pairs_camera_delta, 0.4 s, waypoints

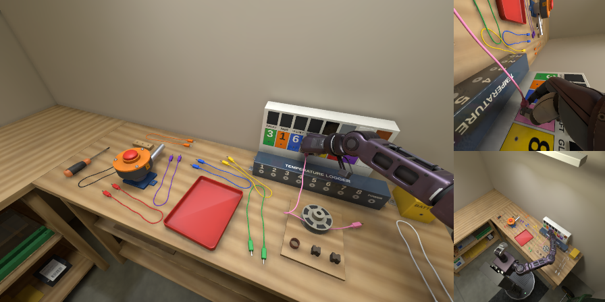R 284 4 660, 25 19 95, -92 -24 30, 0, tips 15 33 103, 14 52 105, 5 38 53, -8 36 47, -19 35 43. Base. Head 11 40. Camera 553, 0 -77 -63

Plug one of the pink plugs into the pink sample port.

position x=+6 y=-4 z=+6 rotation rx=+0.5 ry=+0.5 rz=+0.2 thumb thumb_x=+3 thumb_y=+36 thumb_z=-24 index index_x=+8 index_y=-40 index_z=-28 middle middle_x=+0 middle_y=+0 middle_z=+0 ring ring_x=+0 ring_y=-1 ring_z=+1 little little_x=+0 little_y=+0 little_z=+0 | base forward=+0 left=+0 turn_left=+0.0
